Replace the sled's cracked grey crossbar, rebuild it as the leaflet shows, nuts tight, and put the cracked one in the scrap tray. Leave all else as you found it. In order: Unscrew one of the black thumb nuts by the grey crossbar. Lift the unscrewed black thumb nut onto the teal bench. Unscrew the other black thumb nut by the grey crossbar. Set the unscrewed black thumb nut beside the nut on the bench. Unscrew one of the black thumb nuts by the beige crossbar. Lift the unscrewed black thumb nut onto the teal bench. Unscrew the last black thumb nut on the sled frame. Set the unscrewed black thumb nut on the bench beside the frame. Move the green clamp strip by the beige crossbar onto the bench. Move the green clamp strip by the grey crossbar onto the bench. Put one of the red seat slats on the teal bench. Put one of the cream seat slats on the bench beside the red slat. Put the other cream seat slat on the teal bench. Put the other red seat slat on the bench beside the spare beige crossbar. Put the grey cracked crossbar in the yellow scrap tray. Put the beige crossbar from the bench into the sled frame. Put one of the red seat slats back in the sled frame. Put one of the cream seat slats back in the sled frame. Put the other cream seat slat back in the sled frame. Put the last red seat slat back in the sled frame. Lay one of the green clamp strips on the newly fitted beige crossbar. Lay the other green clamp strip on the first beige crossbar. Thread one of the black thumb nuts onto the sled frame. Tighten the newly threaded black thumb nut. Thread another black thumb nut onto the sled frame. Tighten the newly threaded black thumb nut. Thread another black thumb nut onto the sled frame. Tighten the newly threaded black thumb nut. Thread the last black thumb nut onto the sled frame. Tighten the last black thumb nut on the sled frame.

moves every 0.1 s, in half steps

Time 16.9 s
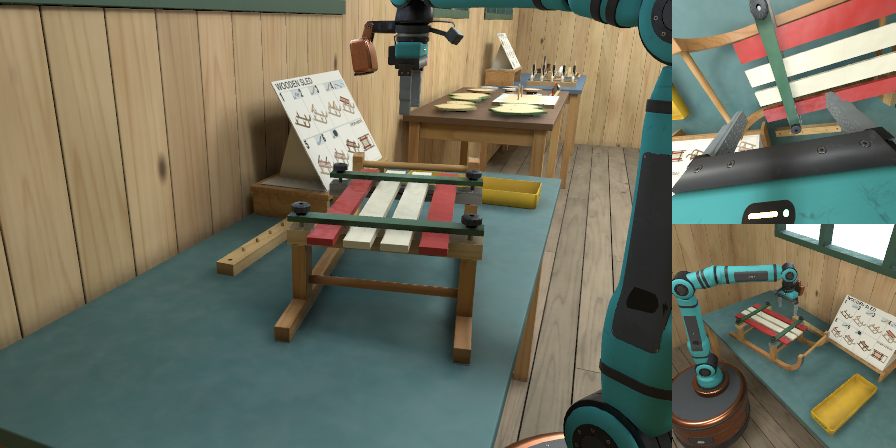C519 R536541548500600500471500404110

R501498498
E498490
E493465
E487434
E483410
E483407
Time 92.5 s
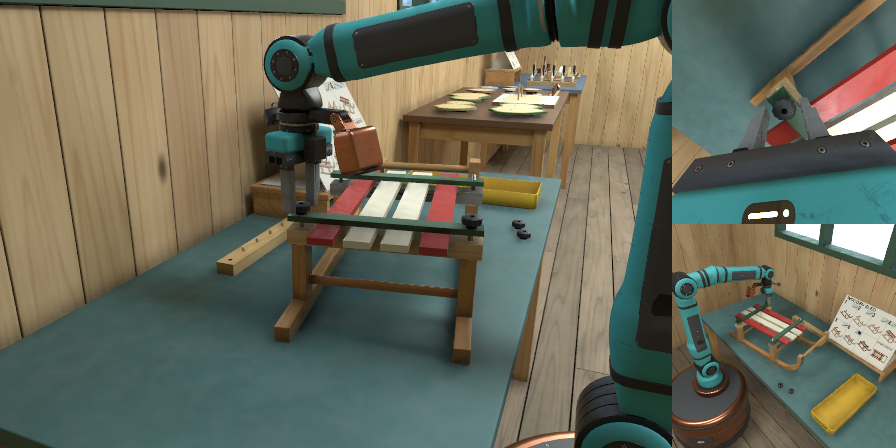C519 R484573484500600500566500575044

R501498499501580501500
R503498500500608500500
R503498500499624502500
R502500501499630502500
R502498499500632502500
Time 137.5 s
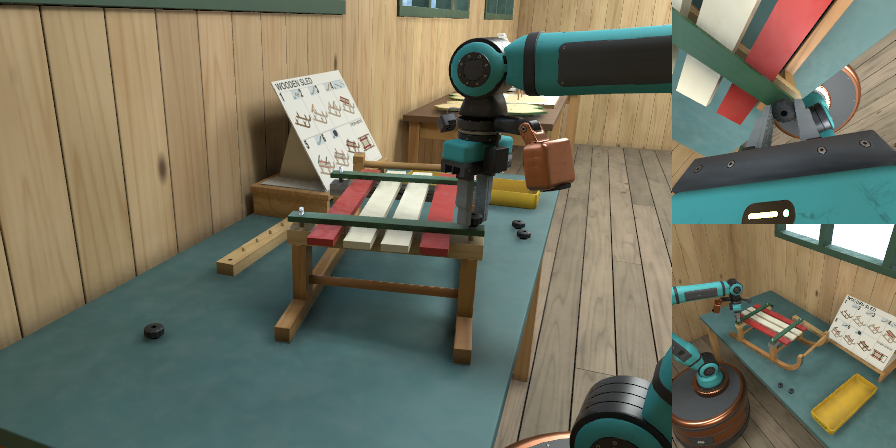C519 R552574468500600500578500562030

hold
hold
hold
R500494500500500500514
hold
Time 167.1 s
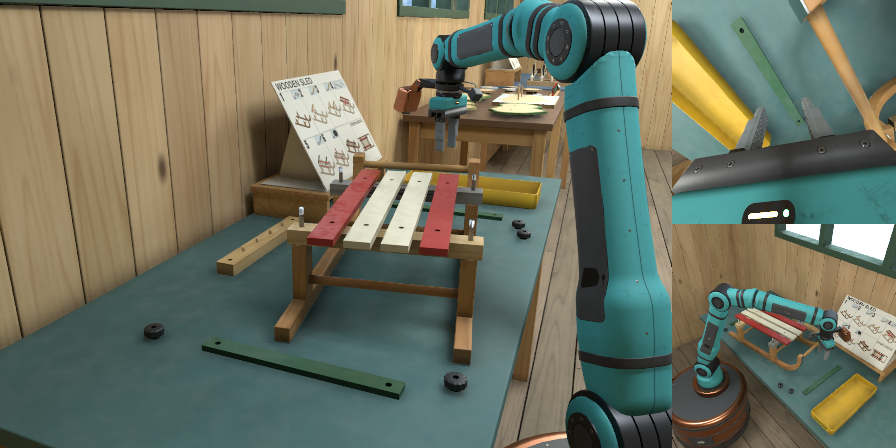C519 R569573615500600500432500427049

R474444360500550500500
R472472350500550500500
R471486345500550500500
R470496346500550500500
R471498345499550502500
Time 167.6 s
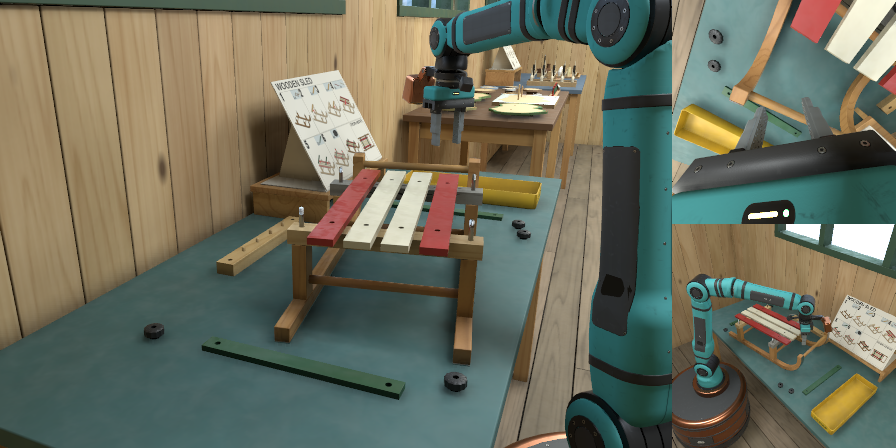C519 R562566582500600500409500459049

R473498345499550502500
R472496346499550502500
R471496345500552500500
R471496346498550500500
R471496344498548500500
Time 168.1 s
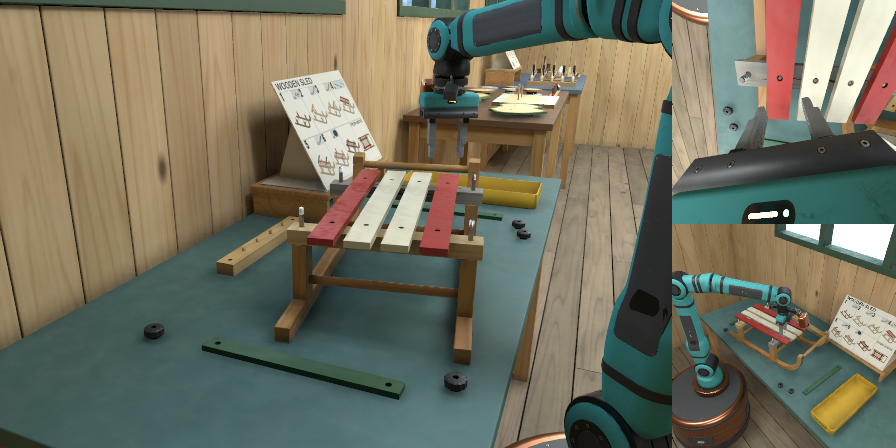C519 R556566551500600501400500494049

R470498346498542500500
R471498347500534500500
R474500356500524502500
R478504378498514502500
R483512405
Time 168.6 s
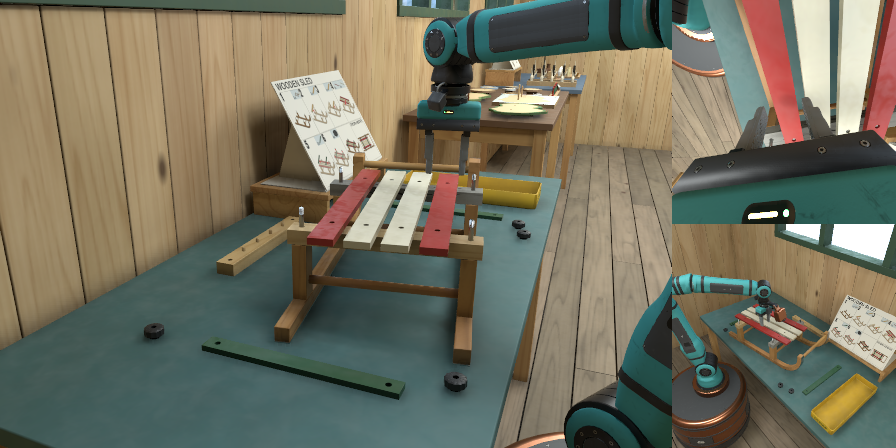C519 R549567514500600501403500524049

R488520443
R493524473
R498518492
hold
R502500500500500500500
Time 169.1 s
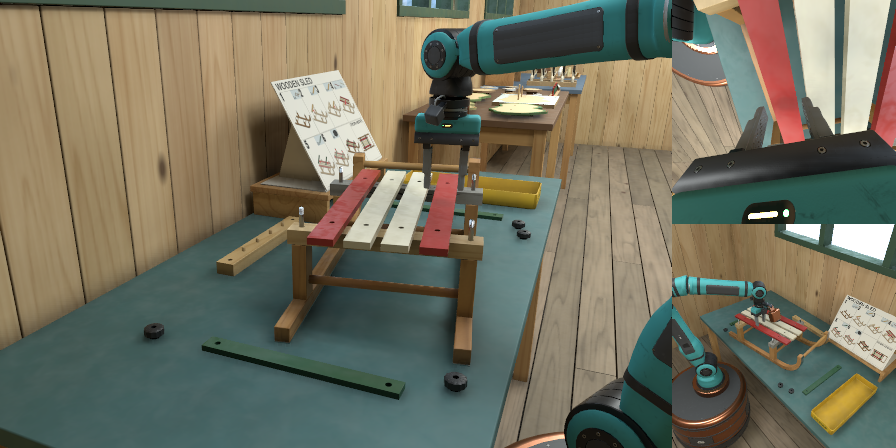C519 R547571507500600500403500524049

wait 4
R502500500
hold
hold
R502498500
hold
hold
R502508500
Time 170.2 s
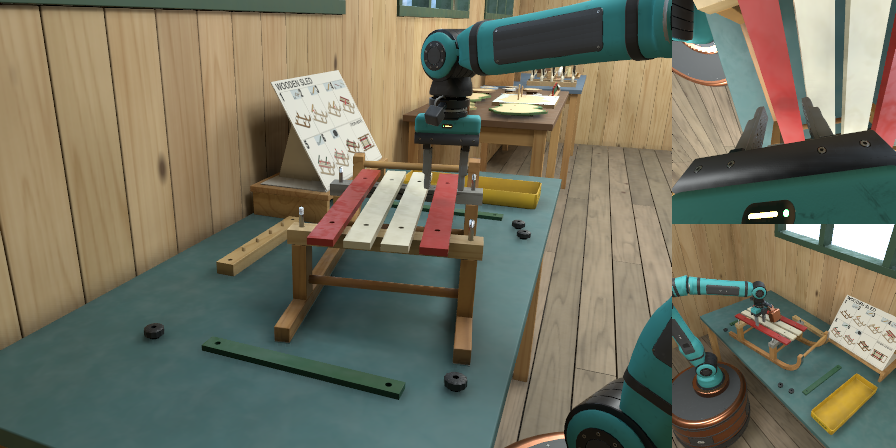C519 R548571507500600500403500524049

R502520501
R502532501
R502540500
R502538500
R501530498
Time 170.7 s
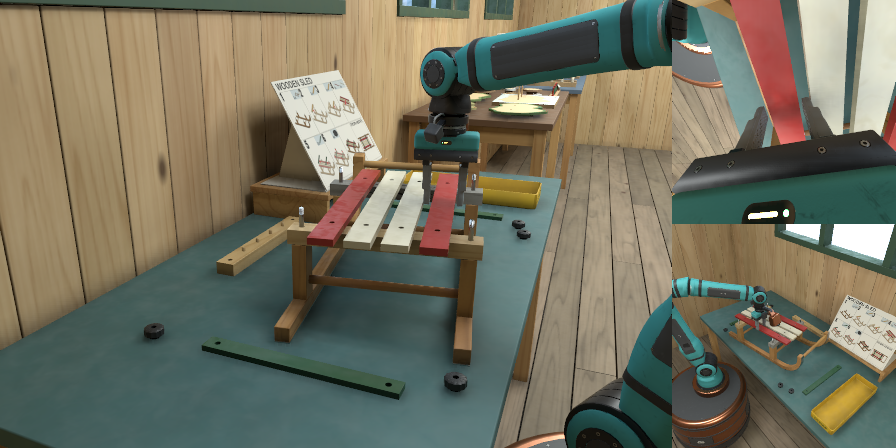C519 R548579507500600500403500524049

R502516500
hold
hold
hold
R502498500500500500460
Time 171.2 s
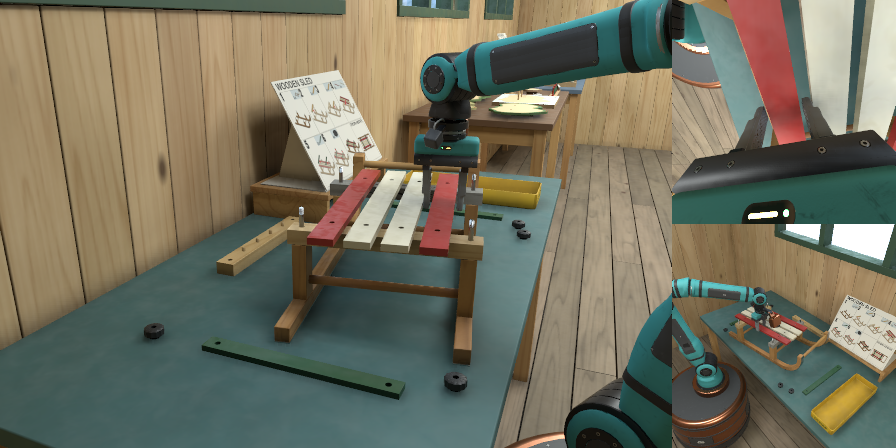C519 R548581507500600500403500524047

R502498500500500500460
R502498500500500500460
R501498498500500500490
R501498498500500500490
R501498498500500500490
R502496500
R500492500
R500484500
R502472500
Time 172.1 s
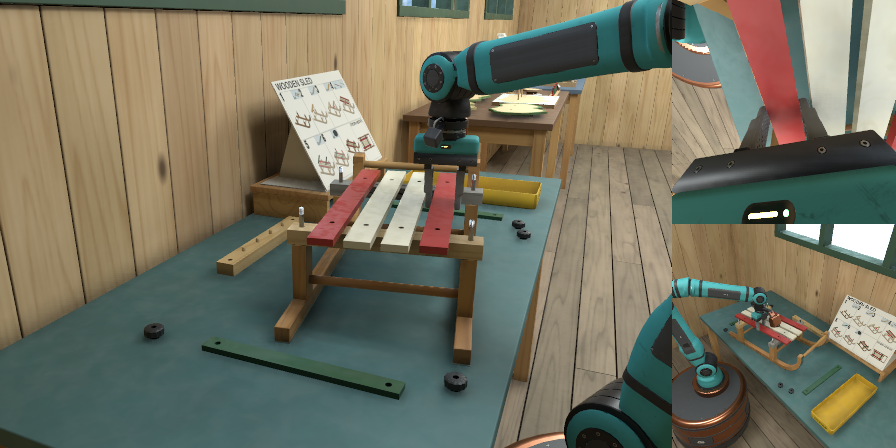C519 R548580507500600500403500524041

R502464500
R502462500
R502468500
R501480498
hold
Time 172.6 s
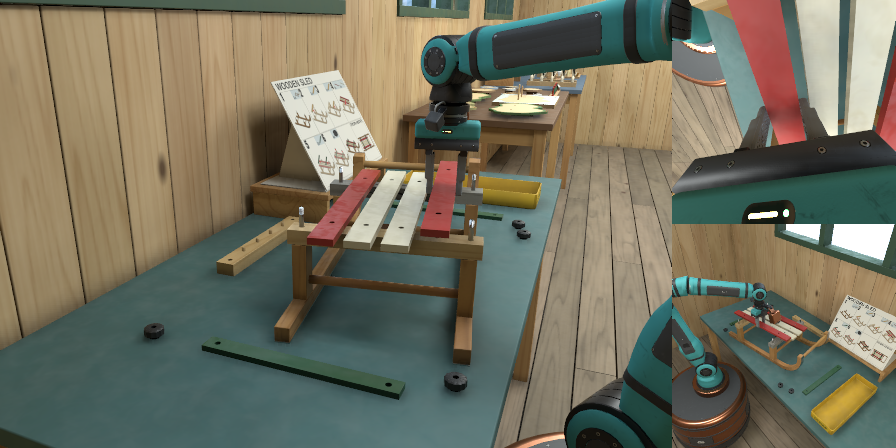C519 R548573507500600500403500524041

hold
hold
R499482496
R495468489500498500500
R479458464500496500500
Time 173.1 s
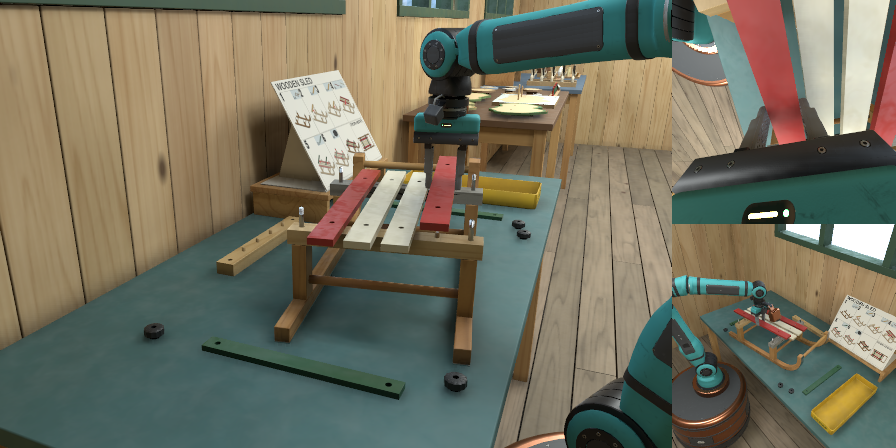C519 R547570506500600500403500523041

R460460438500490500500
R439472410500482500500
R429484391498474502500
R423494382498466502500
R422496378498458502500
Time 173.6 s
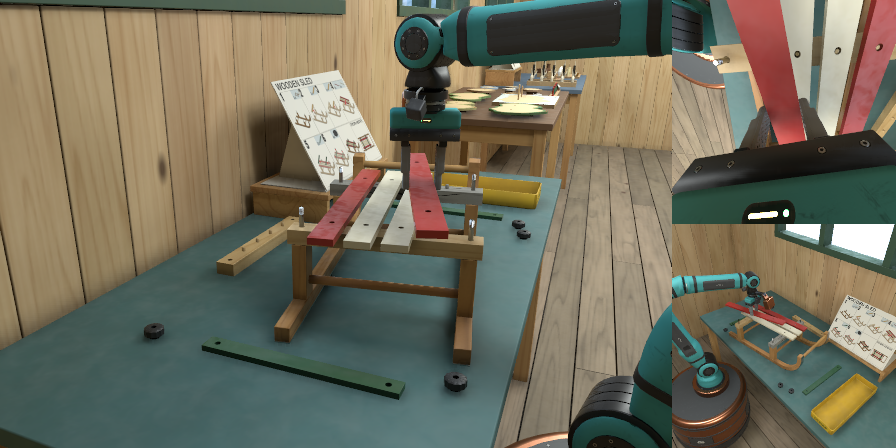C519 R532565485500600501400500506041

R419498379498454500500
R420498378498454502500
R419498377498454502500
R416498372498452502500
R412500370496448501500
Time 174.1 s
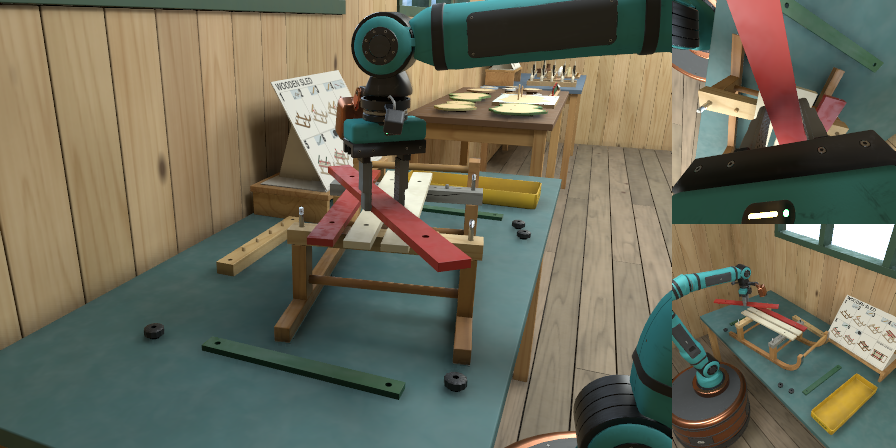C519 R515565460500600501404501473041

R411504367496448501500
R413510367497448501500
R414520368497448501500
R416534370497448501500
R416552376497448501500
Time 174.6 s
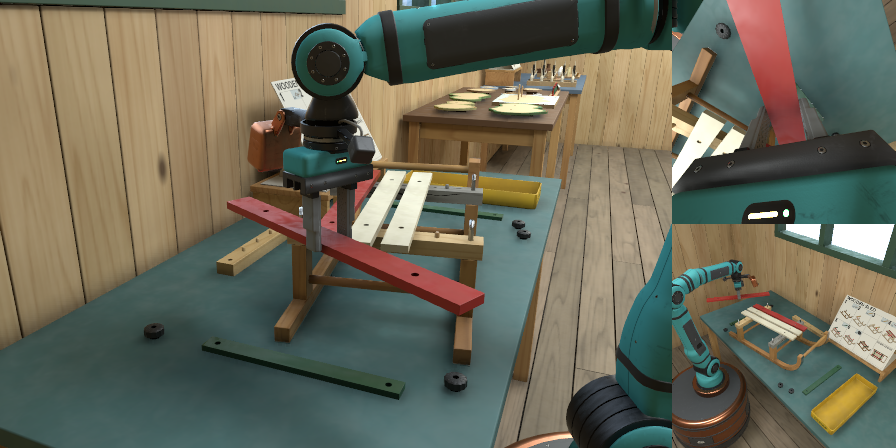C519 R494570428500600501426501433041

R422570384497450500500
R431592393499450501500
R442610410498454501500
R455628429498460501500
R466636450498470501500
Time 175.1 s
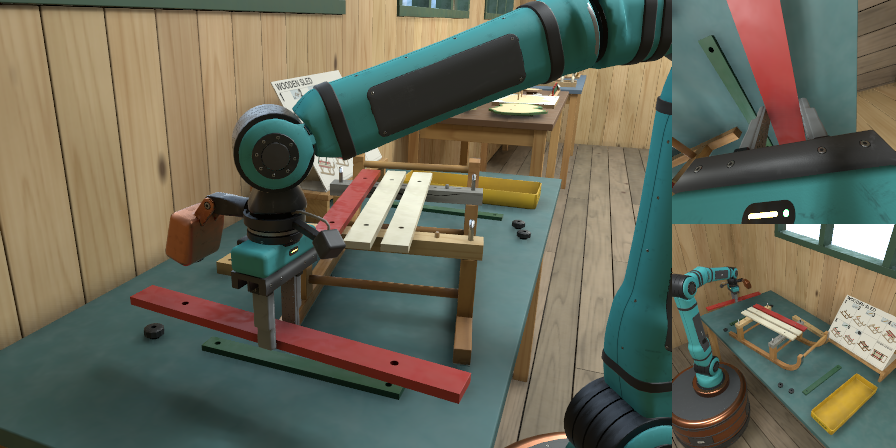C519 R479593407500600501454501411041

R480638468498480501500
R489624483498490501500
R497596493
R499568498
R503544501
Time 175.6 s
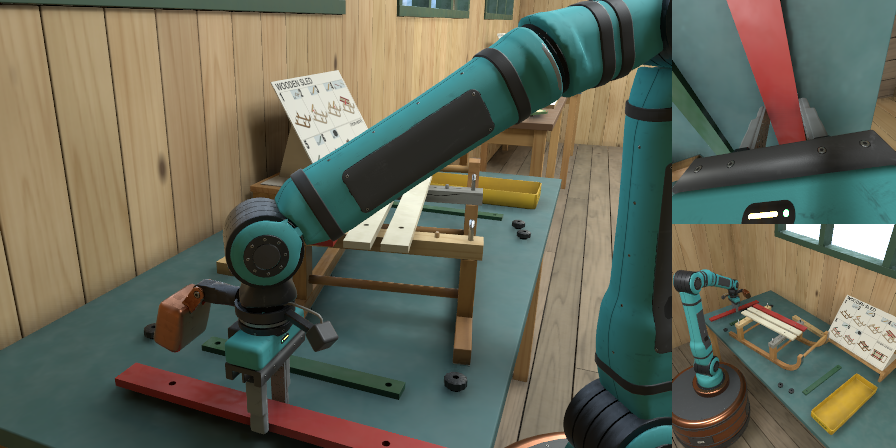C519 R477617403500600500460500408041

R503526501
R503512501
hold
hold
R503498501500500500510
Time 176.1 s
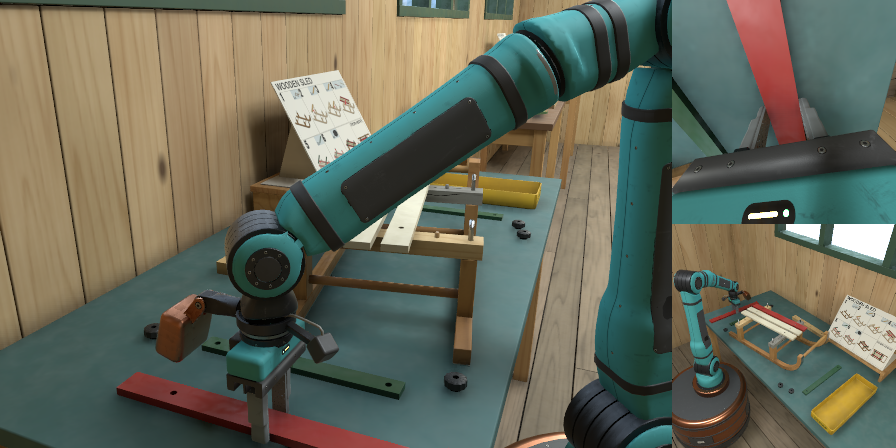C519 R477620403500600500460500408041

R503498501500500500508
hold
hold
hold
R500486500
R501470502
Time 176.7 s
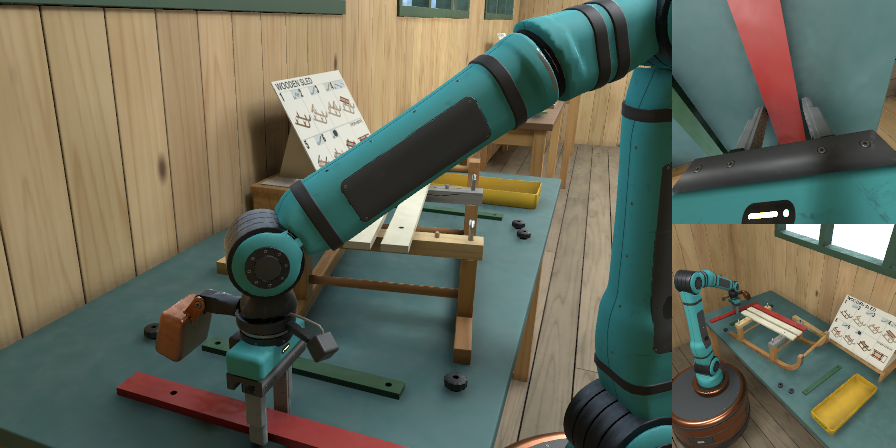C519 R477619403500600500460500408049

R503442501
R504414505500502500500
R507386512500510500500
R512366523500518500500
R522362538500530500500
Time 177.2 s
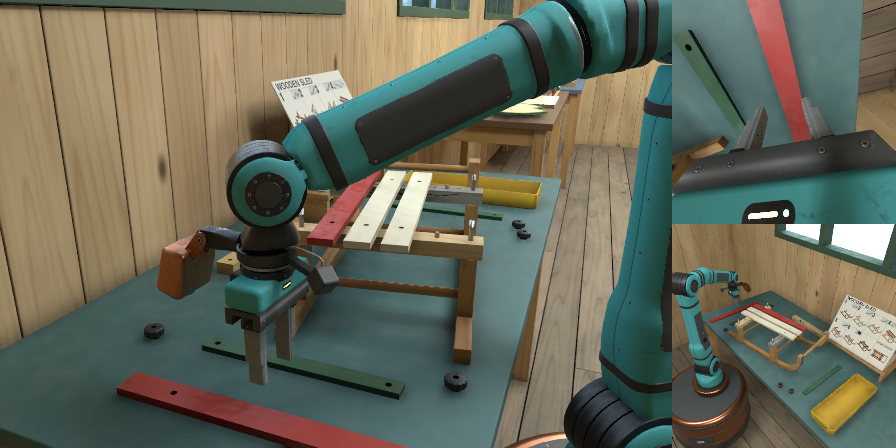C519 R478600405500600500455500411049

R532364555500538500500
R543380577500546500500
R551394593500550500500
R558416609500552500500
R565432619501552499500
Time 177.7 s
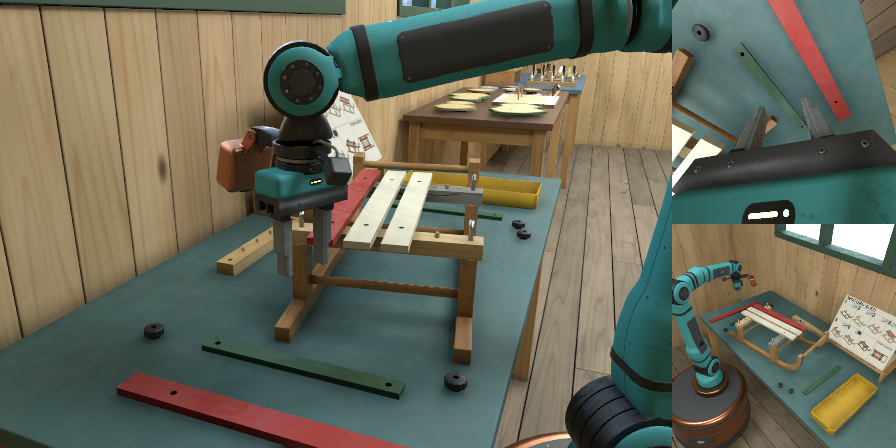C519 R489572425499600499424499435049

R568452627501550499500
R570466630501550498500
R570480632501552498500
R573488635503552499500
R572496636503552499500
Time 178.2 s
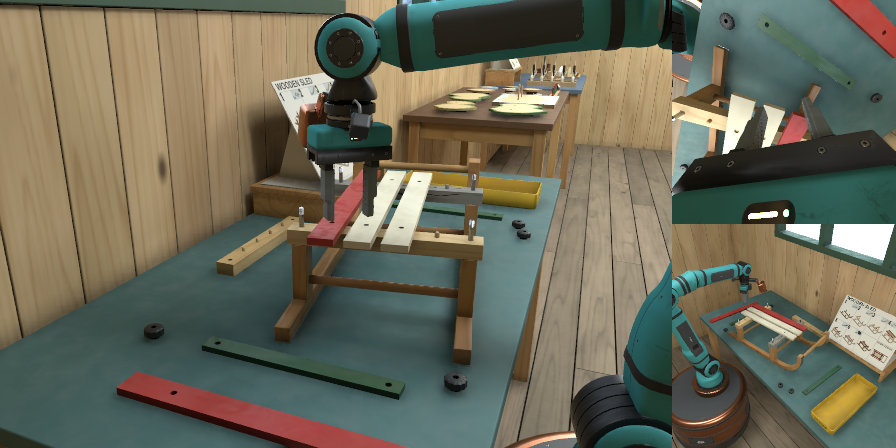C519 R504566454499600499405499470049

R573498635503552499500
R573500636502552499500
R572500635502550498500
R575500636502548498500
R573502634504544498500
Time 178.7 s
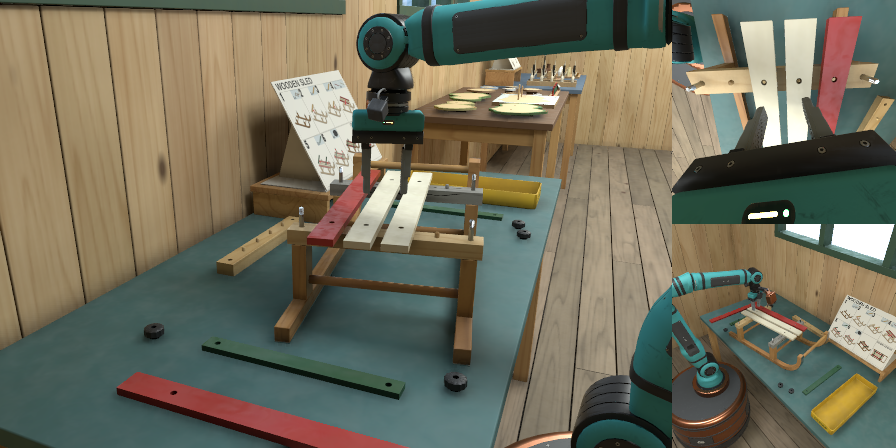C519 R520566485499600498400499509049

R571502632504534498500
R568504627504524498500
R560510607502514498500
R546516584
R528522551
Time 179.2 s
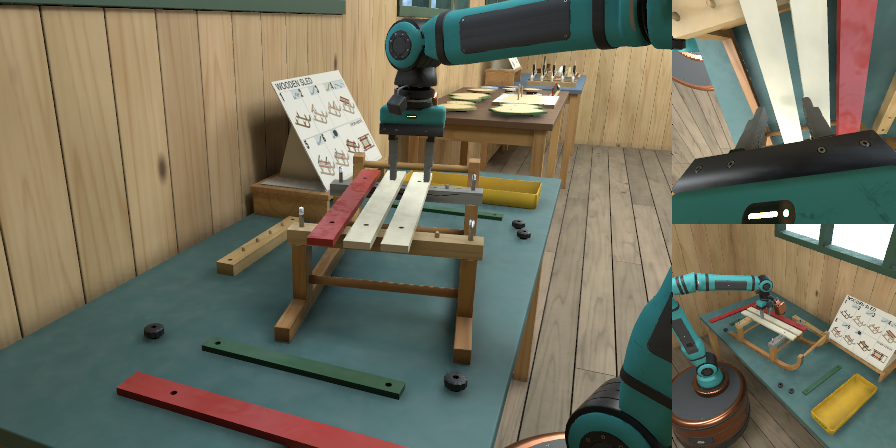C519 R533568509499600499403500524049

R514526525
R506522509
hold
R502502500
hold
hold
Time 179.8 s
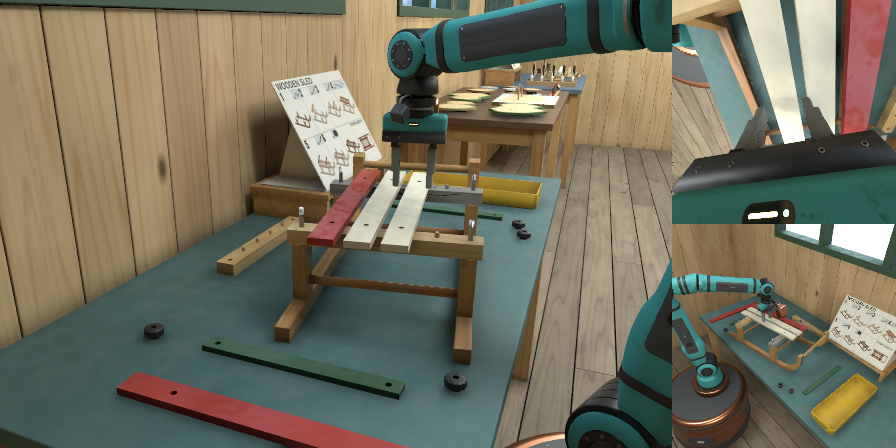C519 R534571511500600499403500523049

R501510498
R501520498502502500500
R501534498
R501540498
R501538498
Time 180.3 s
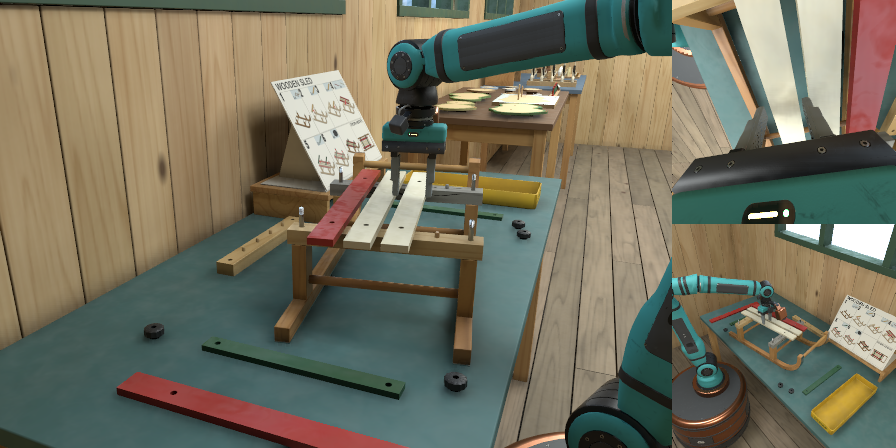C519 R534576511500600500403500524049

R501530498
R502516500
hold
hold
hold
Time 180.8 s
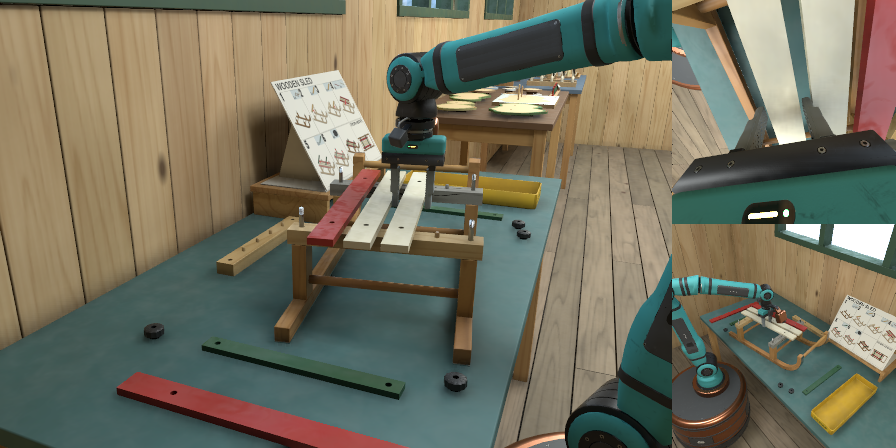C519 R534581511500600500403500524049

R501498498500500500460
R500498498500500500460
R500498498500500500490
R502498500500500500490
R502498500500500500490
hold
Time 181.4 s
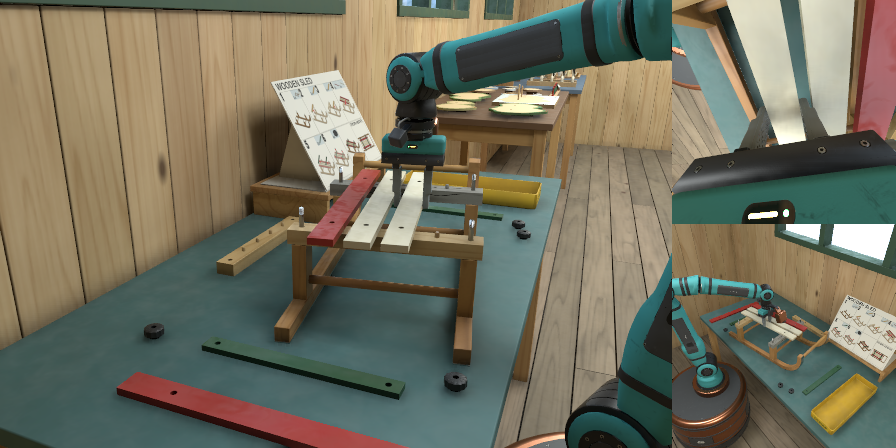C519 R534581511500600500403500524041

R501496498
R501492498
R501484498
R502472500
R502464500
R502464500
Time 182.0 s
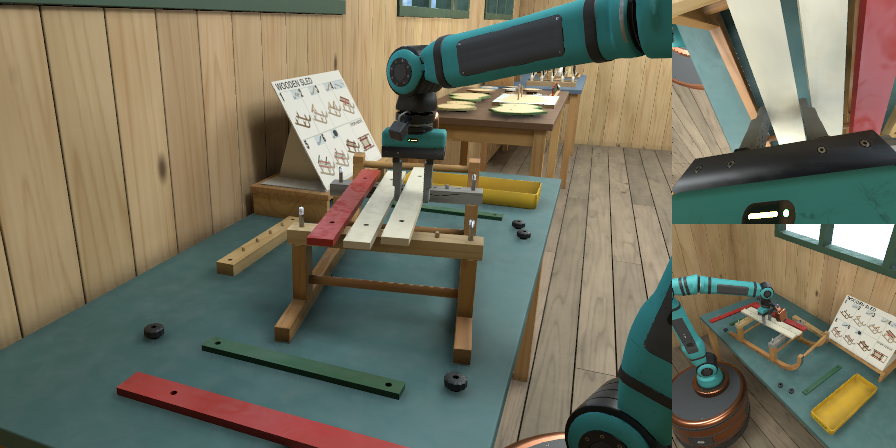C519 R534577511500600500403500524041

R502468500
R502480500
hold
hold
R500496498
hold
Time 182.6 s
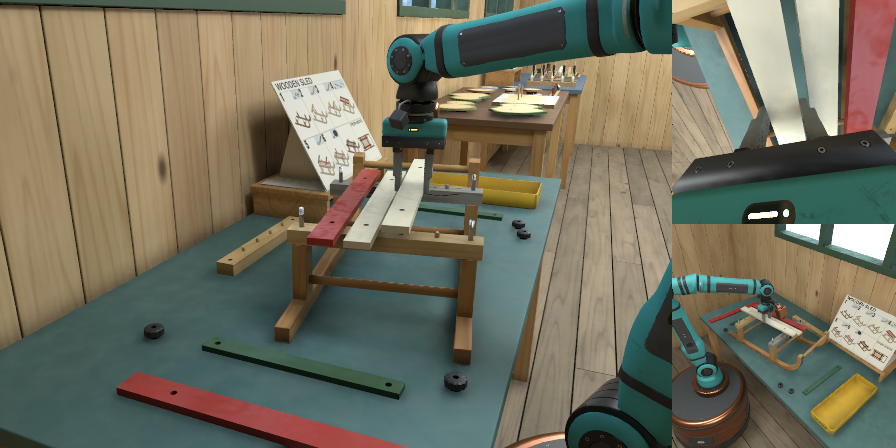C519 R534573511500600500403500524041

R501494498
R501484496
R497470488
R483460465500498502500
R468458438500492502500
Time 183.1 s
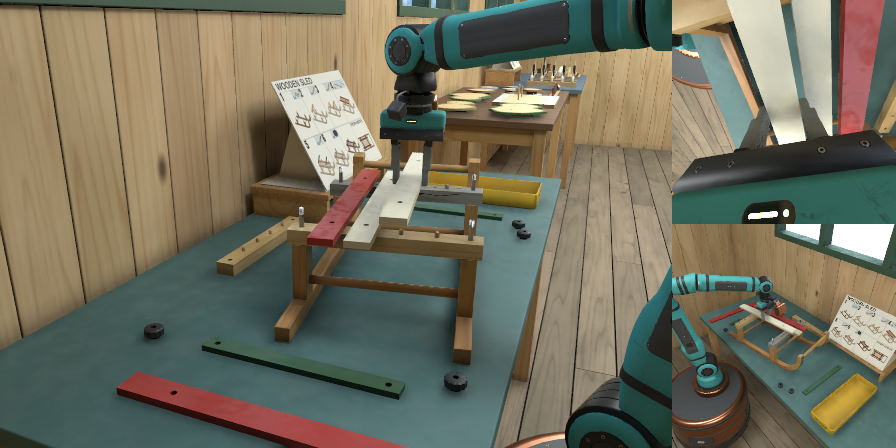C519 R532568507500600500403500524041

R452470405500470500500
R440482383498446500500
R432494370498426500500
R429496365498414500500
R430498365498406502500
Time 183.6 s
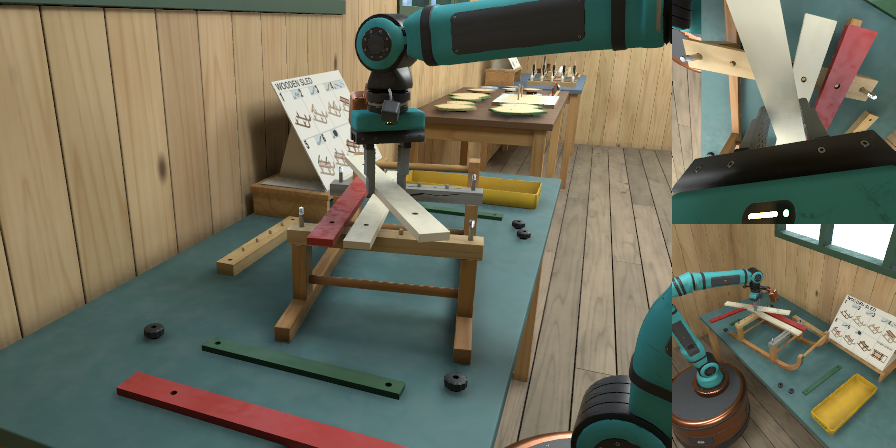C519 R517565480501600501403501475041

R429500365498404502500
R428504365497404501500
R429512365497406501500
R430522366497414500500
R431534368496426501500
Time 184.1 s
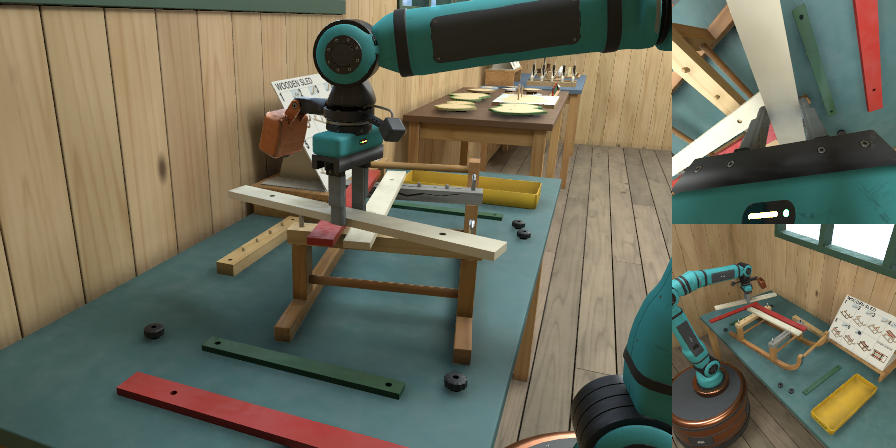C519 R501568450500600501445501417041

R435550374496450501500
R439568380497474502500
R444588394498490501500
R452606408
R461622426
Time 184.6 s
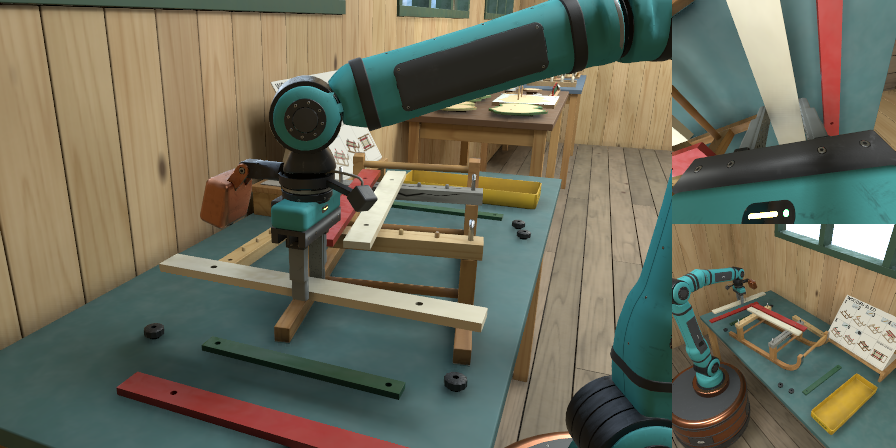C519 R488587426500600501460501408041

R472634445
R482632464
R491622480
R498598490
R501572497
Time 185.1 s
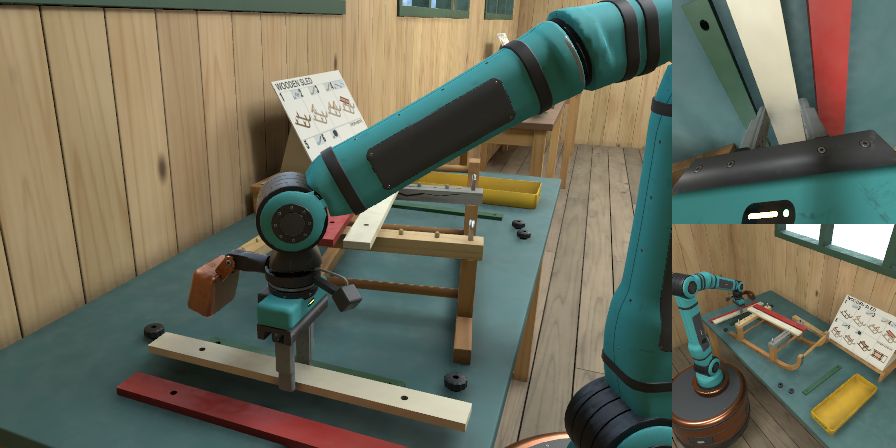C519 R484614419500600500460500408041

R503546501
R501530502
R503516501
hold
hold
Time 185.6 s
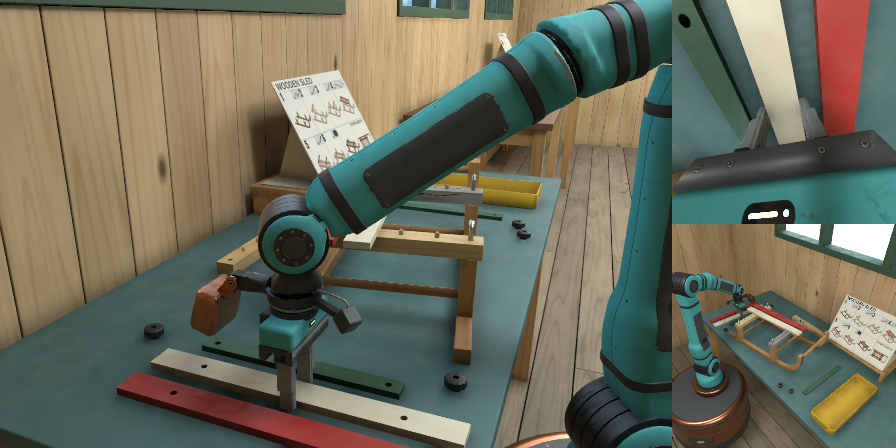C519 R484620419500600500460500408041

hold
R500500500500500500510
R500500500500500500508
hold
hold
R503494501
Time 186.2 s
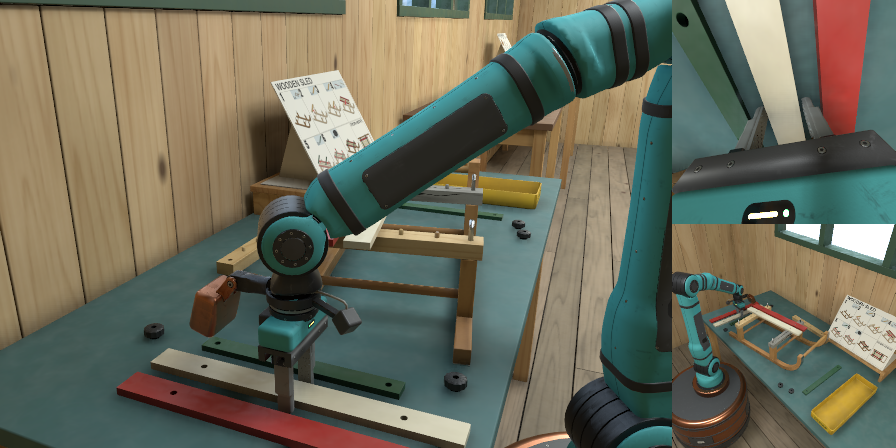C519 R484620419500600500460500408049

R503482501
R503464501
R503434501500502500500
R502404506500506500500
R506374515500518500500
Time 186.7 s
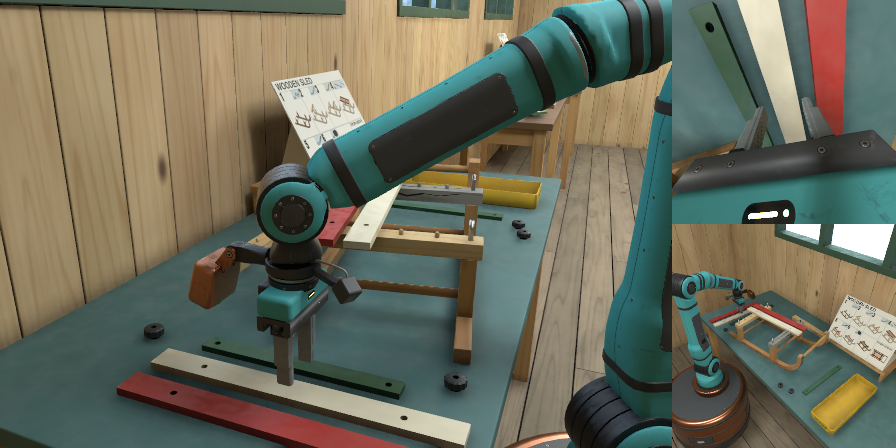C519 R484607420500600500458500409049

R512358527500530500500
R520354546500544500500
R527362565500554500500
R535378590500560500500
R541396607500562500500
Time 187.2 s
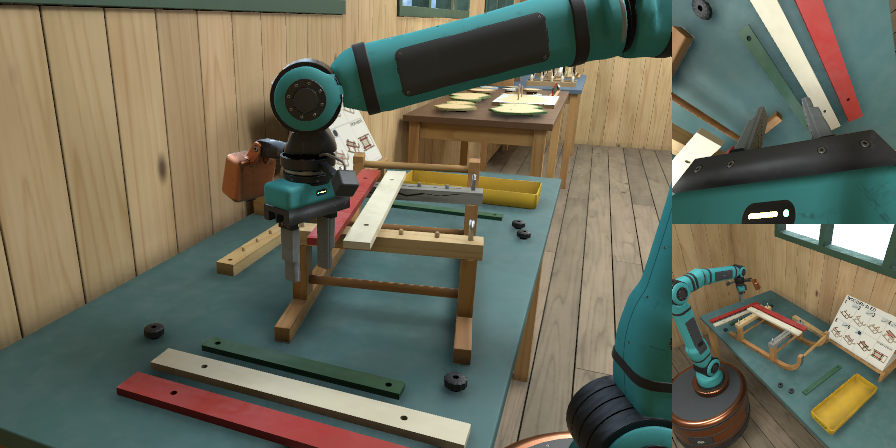C519 R489577433499600499427499431049

R548420625501562499500
R552442636501562498500
R556462644501562498500
R557478647501562498500
R558490650503562499500
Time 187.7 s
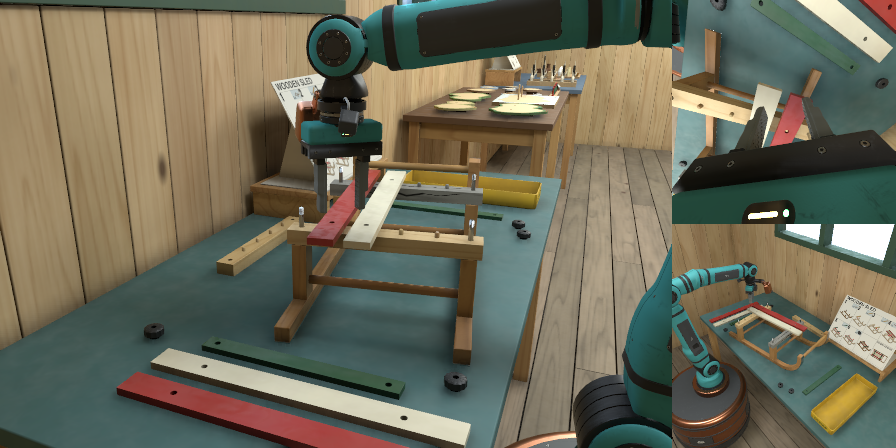C519 R501566464499600499404499474049

R558496651503562499500
R557498650502562498500
R556500650502558498500
R557500647504548498500
R556504643504536498500
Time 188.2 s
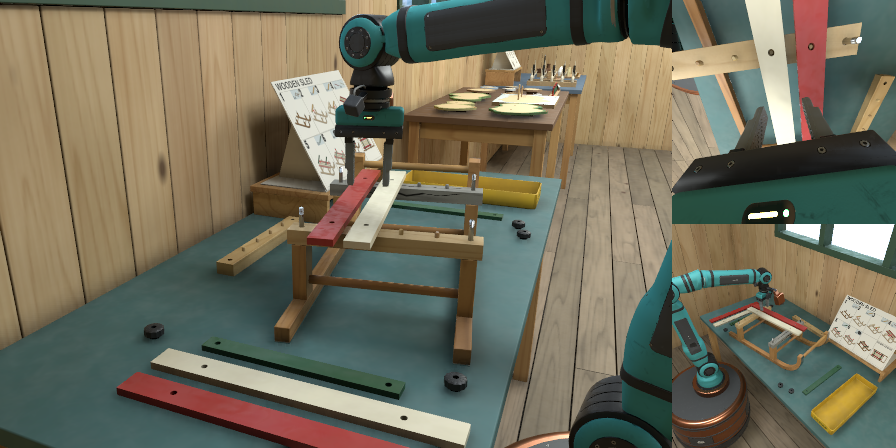C519 R513566498499600499401499517049

R548510622504522497500
R537516595
R524524558
R513528528502500500500
R504520509
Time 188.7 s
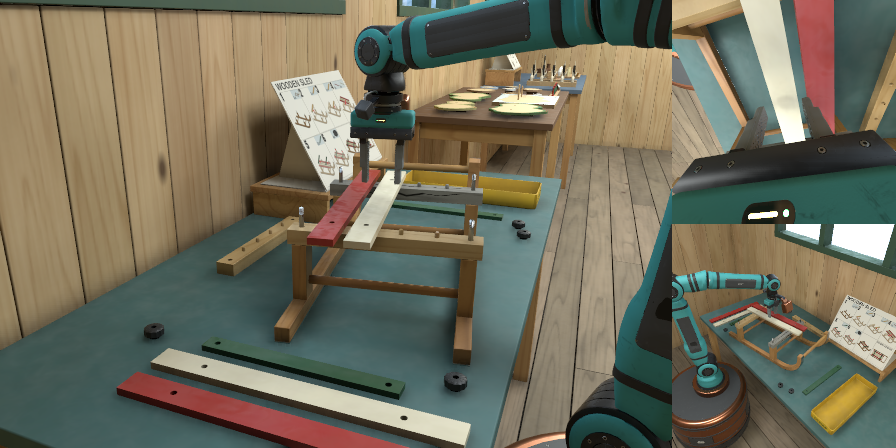C519 R520570514500600499403500524049

hold
hold
R501500498
hold
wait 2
R502508500
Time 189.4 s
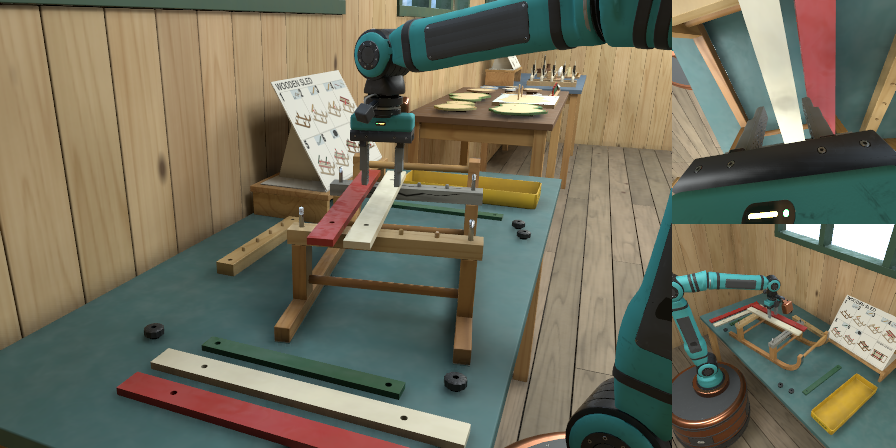C519 R519571514500600500403500524049

R502520500
R502534500
R501540498
R501536498
R501528498
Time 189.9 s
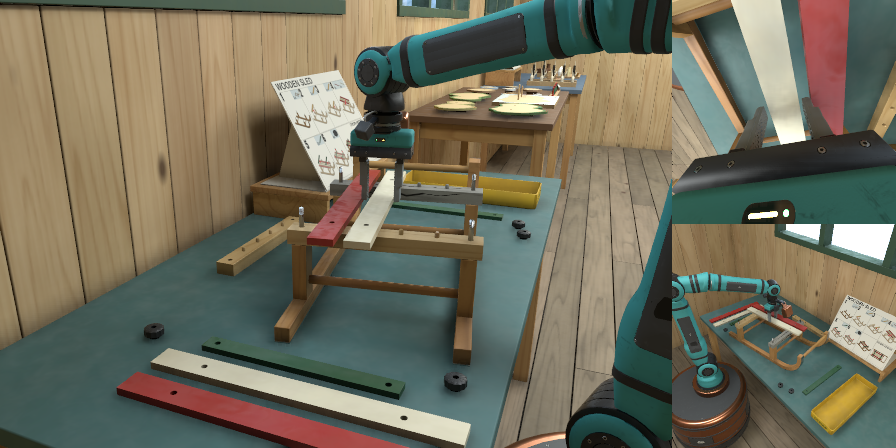C519 R520578514500600500403500524049

R502516500
hold
hold
hold
R500498498500500500460
R500498498500500500460
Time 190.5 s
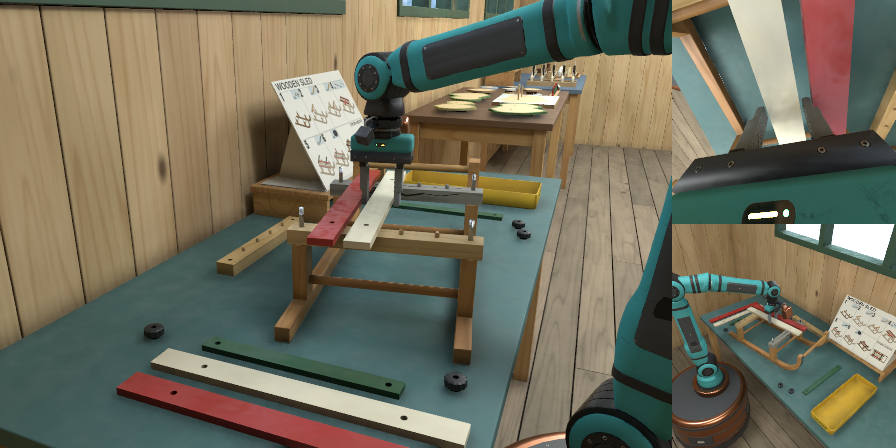C519 R520581514500600500403500524042

R501498498500500500460
R502498500500500500490
R502498500500500500490
R502498500500500500490
R501496498
R501492498
R501484498
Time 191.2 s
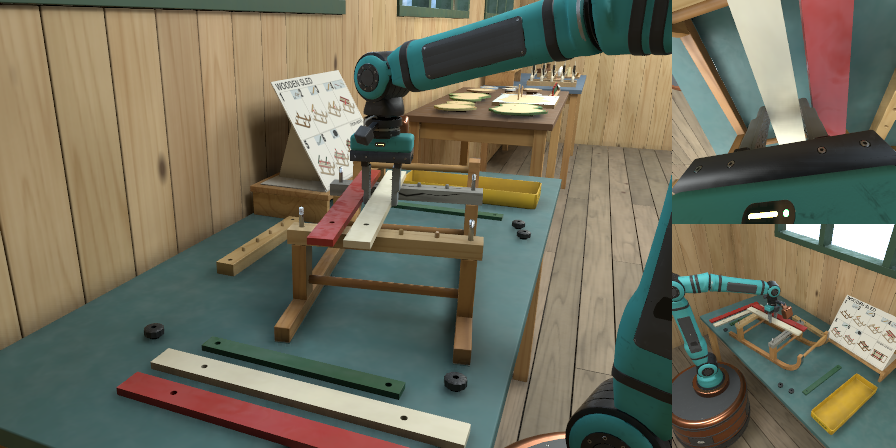C519 R520580514500600500403500524041

R502472500
R502462500
R502462500
R501468498
hold
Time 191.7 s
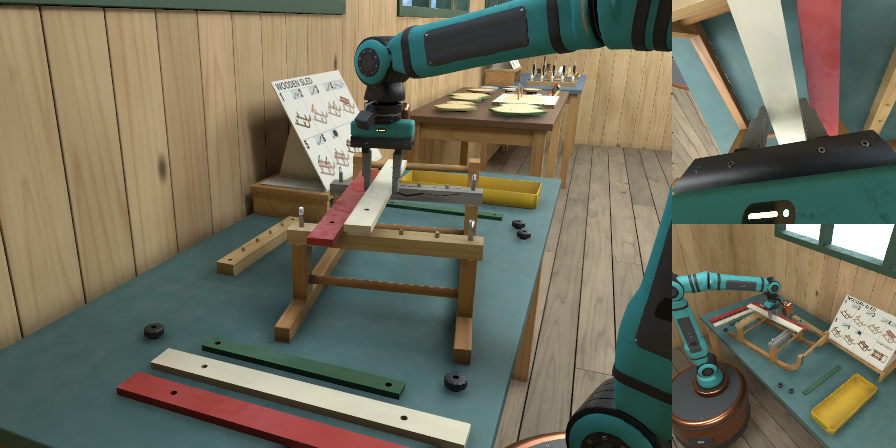C519 R520574514500600500403500524041

hold
hold
hold
R497482497
R488466495
R461456485
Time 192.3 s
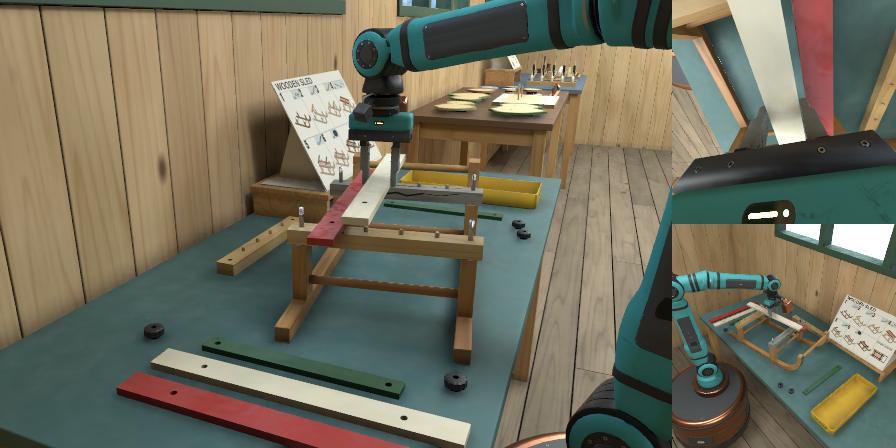C519 R518570514500600500403500524041

R430458474500502500500
R393472460
R370486452500504500500
R358494445499504502500
R353496443499506502500
